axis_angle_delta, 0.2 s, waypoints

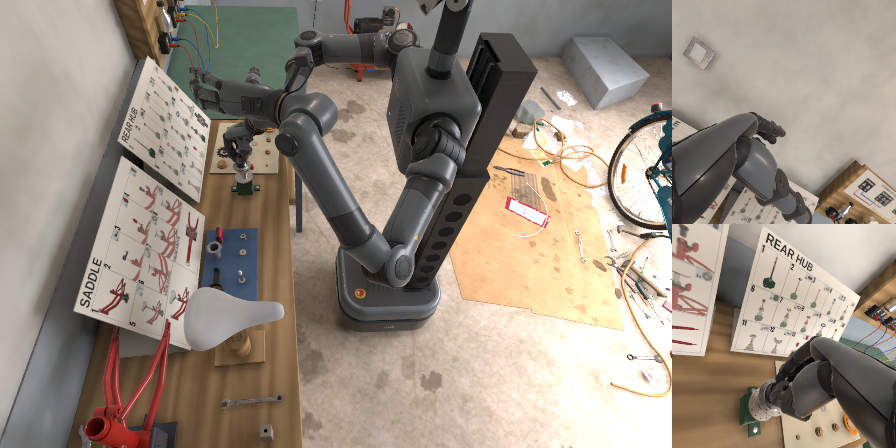R 586 4 945, 1 6 -100, 85 -52 -2, 14, tips 20 32 123, 25 60 124, 6 65 125, -14 58 121. L 549 170 1320, 39 -91 -16, -92 -38 -8, 96, tips 17 13 122, 29 -106 123, 6 -107 125, -18 -107 121. Base. Camera 404 876 1754, -9 -60 -79, -100 6 7

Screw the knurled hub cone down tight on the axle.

right position: -0.1 -0.1 0.1; rotation: -0.02 0.55 -0.84 0.1; gripper: 0.2; thumb: 0.0 -0.1 0.0; index: 0.0 0.1 0.0; middle: 0.0 0.1 0.0; ring: -0.1 0.1 0.0
left position: -0.1 -0.1 0.0
base: 0.0 0.0 0.0
